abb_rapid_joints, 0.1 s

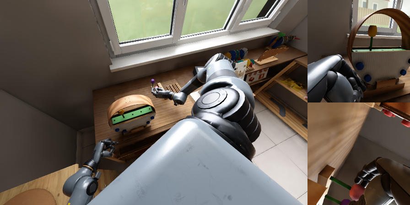R joints 42 73 -112 69 -94 -65 113, 519 -442 95, 93 -32 -21, 34 94 7, 40, tips 16 19 124, 26 75 125, 6 75 125, -13 40 66. L joints -16 46 -43 125 47 -16 18, 351 29 116, -7 -71 -70, -91 33 -25, 0, tips 24 -44 81, 24 -47 124, 6 -44 75, -13 -40 67. Torso joints 735. Base. Head -41 55. Camera 104 -47 738, 43 -37 -82, -65 -76 0
T_ROB_R: MoveAbsJ [42.3,72.9,-112.5,68.8,-94.1,-65.1,113.1], vmax, fine, tool0;
T_ROB_R: g_MoveTo 39.6;
T_ROB_R: Set_thumb [16.4,18.9,124.0];
T_ROB_R: Set_index [26.1,74.7,124.9];
T_ROB_R: Set_middle [5.6,75.3,124.7];
T_ROB_R: Set_ring [-13.1,40.1,66.5];
T_ROB_L: MoveAbsJ [-16.0,46.0,-42.6,124.9,47.0,-16.2,18.1], vmax, fine, tool0;
T_ROB_L: g_MoveTo 0.0;
T_ROB_L: Set_thumb [23.6,-43.9,80.6];
T_ROB_L: Set_index [23.5,-47.4,123.9];
T_ROB_L: Set_middle [5.6,-43.6,75.2];
T_ROB_L: Set_ring [-13.1,-40.0,67.0];
Set_torso [734.9];
Set_base [0.0,0.0,0.0];
Set_head [-40.9,55.5];

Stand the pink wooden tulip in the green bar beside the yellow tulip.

T_ROB_R: MoveAbsJ [42.3,72.9,-112.5,68.9,-94.1,-65.0,113.1], vmax, fine, tool0;
T_ROB_R: g_MoveTo 33.9;
T_ROB_R: Set_thumb [16.5,23.9,124.0];
T_ROB_R: Set_index [26.1,70.7,124.9];
T_ROB_R: Set_middle [5.6,72.3,124.7];
T_ROB_R: Set_ring [-13.2,40.4,66.3];
T_ROB_L: Set_thumb [24.5,-43.8,80.3];
T_ROB_L: Set_index [23.3,-45.9,123.9];
T_ROB_L: Set_middle [5.6,-43.3,75.5];
T_ROB_L: Set_ring [-13.0,-40.0,66.9];
Set_head [-40.7,55.5];
